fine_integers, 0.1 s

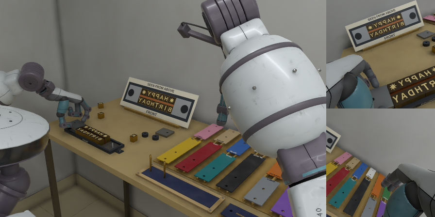R 651 -320 286, 0 0 -100, 100 0 0, 119, tips 21 -14 152, 30 130 154, 6 130 155. L 661 359 30, 0 -24 -97, -100 -3 1, 28, tips 24 -25 134, 25 -91 136, 9 -56 79. Base. Camera 25 -616 562, 71 59 -38, 64 -77 1
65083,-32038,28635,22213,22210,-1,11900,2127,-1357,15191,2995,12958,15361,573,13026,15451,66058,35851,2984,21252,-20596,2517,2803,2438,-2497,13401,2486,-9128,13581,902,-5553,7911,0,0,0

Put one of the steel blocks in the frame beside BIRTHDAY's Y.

65057,-32028,28654,22211,22209,1,11900,2124,-1353,15192,2996,12954,15362,572,13022,15453,66069,35929,2626,20805,-20185,3411,1314,2524,-3788,13007,2669,-7828,13151,899,-5555,7903,-10,5,1
